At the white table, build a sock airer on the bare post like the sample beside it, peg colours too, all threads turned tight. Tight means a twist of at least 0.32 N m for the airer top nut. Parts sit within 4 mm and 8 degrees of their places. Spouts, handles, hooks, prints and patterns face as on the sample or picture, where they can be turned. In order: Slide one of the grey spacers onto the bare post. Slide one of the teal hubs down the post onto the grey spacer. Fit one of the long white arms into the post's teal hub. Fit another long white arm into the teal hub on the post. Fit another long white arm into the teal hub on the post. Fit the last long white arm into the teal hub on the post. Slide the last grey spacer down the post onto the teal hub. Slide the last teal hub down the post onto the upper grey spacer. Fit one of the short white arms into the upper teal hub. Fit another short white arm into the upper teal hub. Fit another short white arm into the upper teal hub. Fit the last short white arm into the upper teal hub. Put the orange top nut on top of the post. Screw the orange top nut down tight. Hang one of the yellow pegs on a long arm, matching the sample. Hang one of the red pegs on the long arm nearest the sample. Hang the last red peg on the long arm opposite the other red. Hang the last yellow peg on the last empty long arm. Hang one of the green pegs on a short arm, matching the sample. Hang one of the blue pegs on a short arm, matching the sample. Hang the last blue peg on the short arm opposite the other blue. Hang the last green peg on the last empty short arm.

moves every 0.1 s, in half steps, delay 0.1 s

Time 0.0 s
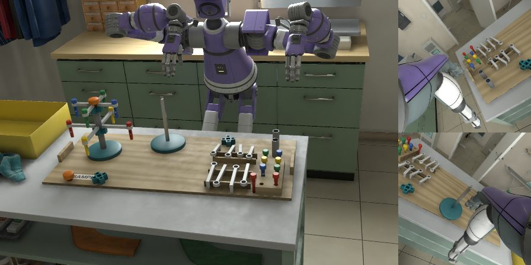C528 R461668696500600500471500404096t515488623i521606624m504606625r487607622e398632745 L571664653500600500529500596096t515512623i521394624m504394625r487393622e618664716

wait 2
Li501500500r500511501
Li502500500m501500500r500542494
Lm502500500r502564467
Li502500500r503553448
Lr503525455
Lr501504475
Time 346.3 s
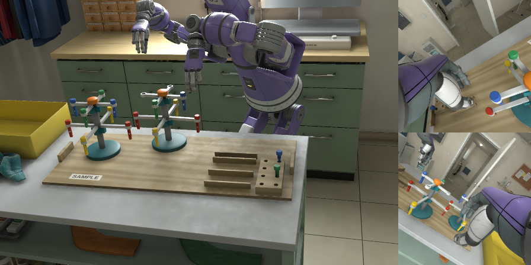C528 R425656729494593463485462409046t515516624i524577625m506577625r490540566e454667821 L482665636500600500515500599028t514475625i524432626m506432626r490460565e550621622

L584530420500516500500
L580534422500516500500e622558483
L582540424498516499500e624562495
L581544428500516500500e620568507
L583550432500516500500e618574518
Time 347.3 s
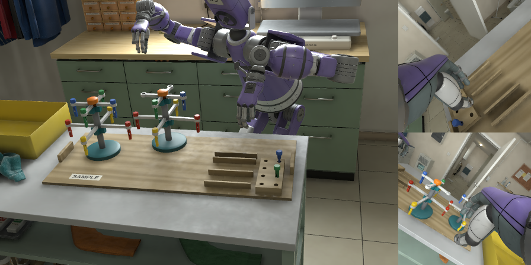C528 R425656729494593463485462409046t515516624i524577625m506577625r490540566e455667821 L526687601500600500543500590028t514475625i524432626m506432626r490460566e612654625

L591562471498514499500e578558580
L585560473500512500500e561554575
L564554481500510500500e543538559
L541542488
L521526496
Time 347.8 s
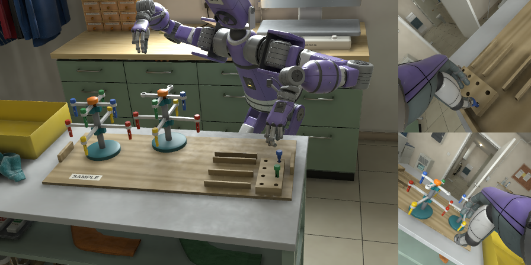C528 R425656729494593463485462409046t515516624i524577625m506577625r490540566e455667821 L548702594499600500553500585028t514475625i524432626m506432626r490460566e630668644

hold
L500500500500500500500
hold
L500502500
L500510500
L499518502
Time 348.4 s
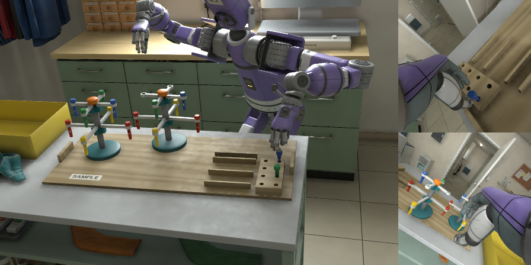C528 R425656729494593463485462409046t515516624i524577625m506577625r490540566e454667821 L551706593500600500554500584028t514475625i524432626m506432626r490460566e631669646

L499522502
L502522501
L500516500
L500510500t501496500i500505500m500503500
L500506500t501494500i500507500m500506500
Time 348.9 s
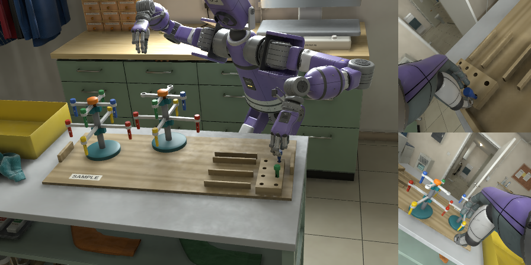C528 R425656729494593463485462409046t515516624i524577625m506577625r490540566e454667821 L551711593500600500554500584028t514475625i524432626m506432626r490460566e632669647

Li500507500
Lt500495500i500507500m500506500
Lt500500499i500503500m500506500
Li500502499m500506500
Lt500495499i499505499m500501499
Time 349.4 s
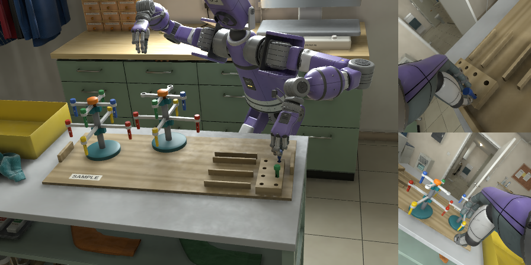C528 R425656729494593463485462409046t515516624i524577625m506577625r490540566e454667821 L551711593500600500554500584016t515471625i524440626m506440626r490460566e632669647

Lt501489498i499506498m500501498r500500499
Lt501487497m500501498r500500497
Lt501489497m500503498
Li499506498r500500497
L500496500i499507498r500500497
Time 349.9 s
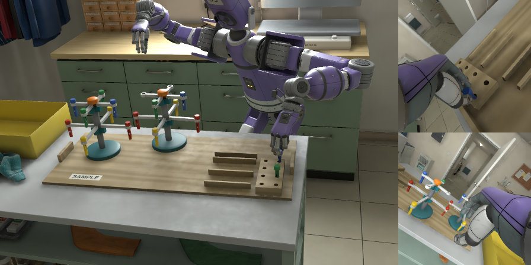C528 R425656729494593463485462409046t515516624i524577625m506577625r490540566e454667821 L551711593500600500554500584014t515469624i524440626m506439625r490460563e632669647

L500476500m500504499
L500456500500502500500t502490498i498507498r500500497
L496450502r500499497
L488454503500502500500m499505498e486498482
L466456512500504500500t502489497r500499498e477494468
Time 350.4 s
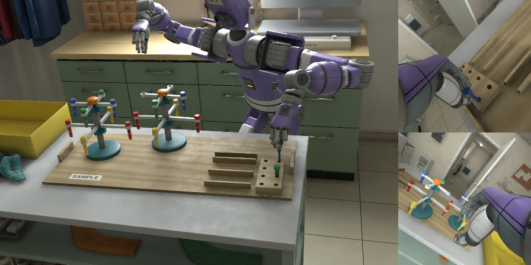C528 R425656729494593463485462409046t515516624i524577625m506577625r490540566e454667821 L551703593500600500555500584014t515469625i524440626m507439625r490459559e632668646

L444452521i499508498r500499498
L423452533501504498500
L407448538t502488497r500499499
L400452540500504500500i498508497r500499499
L400452540t502487496
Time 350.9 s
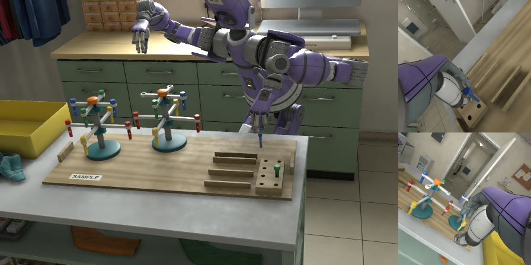C528 R425656729494593463485462409046t515516624i524577625m506577625r490540566e455667821 L533690600500600500557500582014t515469625i525441626m506440625r490458556e622661633

L398452544500502500500
L401454543500502500500
L399454545500504500500e397436458
L402454544e397434471
L402452544500504500500e394436481
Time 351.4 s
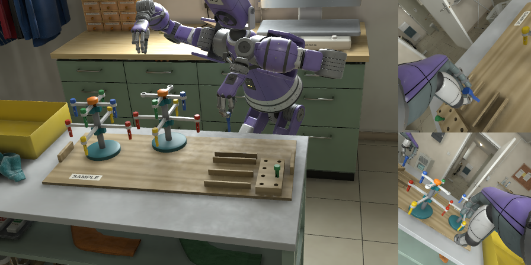C528 R425657729494593463485462409046t515516624i524577625m506577625r490540566e455667821 L507678611501600500559500581014t515469624i524440626m506440625r490457556e597645618

L401452546e391442489
L400452548499504502500e391446499
L401452549499506502500e394448508
L404454548500506500500e401454516
L406454550502506501500e402458524
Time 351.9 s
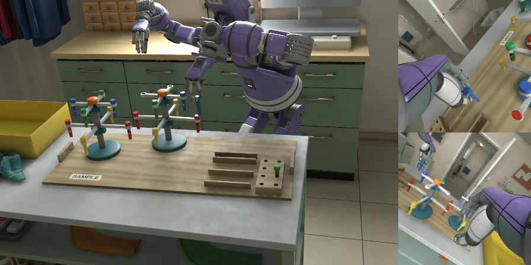C528 R425656729494593463485462409046t515516624i524577625m506577625r490540566e454667821 L481666623501600499562500578014t515469624i524440626m506440625r490457556e569630616

L403452553500508503500e402462532
L403452553499508502500e404466538
L404456556499508502500e404470546
L405462557500508500500e407474551
L406468560499508502500e411480556
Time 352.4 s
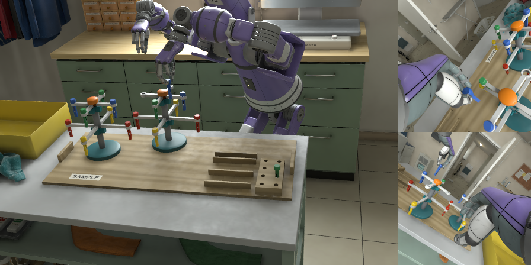C528 R425656729494593463485462409046t515516624i524577625m506577625r490540566e454667821 L456654637501600500567500574014t515469624i524440626m506440625r490457556e543620625

L403476563499506502500e411486563
L411492563499506502500e416496562
L420506558e427504558
L442522541500504503500
L467528525500504503500
